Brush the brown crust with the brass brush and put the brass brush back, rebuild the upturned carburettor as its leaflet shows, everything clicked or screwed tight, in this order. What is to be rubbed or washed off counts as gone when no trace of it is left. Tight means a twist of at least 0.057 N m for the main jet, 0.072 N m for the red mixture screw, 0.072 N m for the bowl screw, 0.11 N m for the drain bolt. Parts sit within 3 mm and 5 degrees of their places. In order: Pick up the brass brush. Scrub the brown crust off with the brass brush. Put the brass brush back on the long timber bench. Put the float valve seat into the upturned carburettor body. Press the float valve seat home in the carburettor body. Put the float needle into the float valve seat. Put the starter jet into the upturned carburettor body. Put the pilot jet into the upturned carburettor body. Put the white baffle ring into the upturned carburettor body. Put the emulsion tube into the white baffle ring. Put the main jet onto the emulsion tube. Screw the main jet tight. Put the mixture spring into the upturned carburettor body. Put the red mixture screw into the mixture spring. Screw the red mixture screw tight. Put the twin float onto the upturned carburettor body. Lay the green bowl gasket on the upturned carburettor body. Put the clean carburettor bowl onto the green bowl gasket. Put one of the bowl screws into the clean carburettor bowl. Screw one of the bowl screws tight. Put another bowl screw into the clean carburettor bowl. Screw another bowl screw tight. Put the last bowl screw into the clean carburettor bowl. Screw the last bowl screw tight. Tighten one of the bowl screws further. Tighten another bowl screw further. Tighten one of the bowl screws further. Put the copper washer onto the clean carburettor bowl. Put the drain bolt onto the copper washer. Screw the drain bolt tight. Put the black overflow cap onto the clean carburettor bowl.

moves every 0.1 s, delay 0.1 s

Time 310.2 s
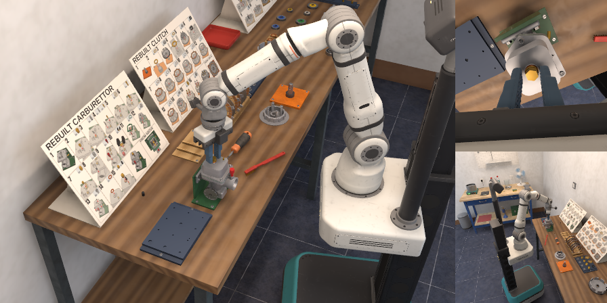C541 R488774560500600500565500576022e570672571

R500500500501448500500
R500499500501448500500
R500499500501448500500
R500500500500448500500
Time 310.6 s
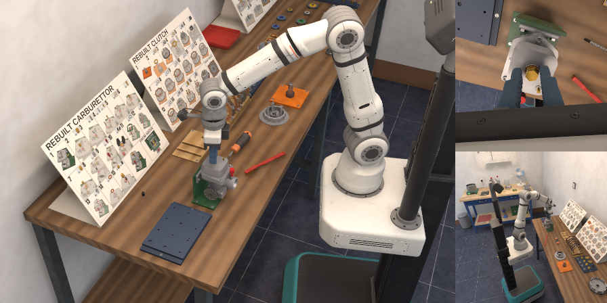C541 R488774560500600500495500600022e570672571

R500500500500447500500
R500500500501447500500
R500500500501448500500
R501500500500448500500
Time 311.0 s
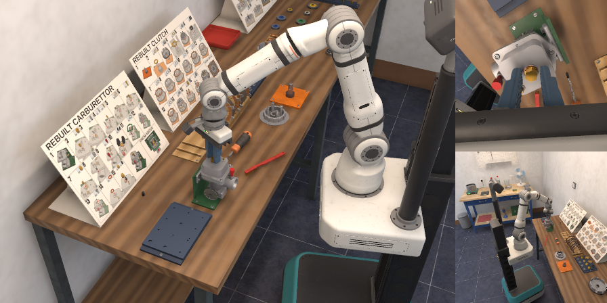C541 R488774560500600500427500569022e570672571

R500500500500448499500
R500500500501451500500
R500500500500469500500
R501499500500488500500
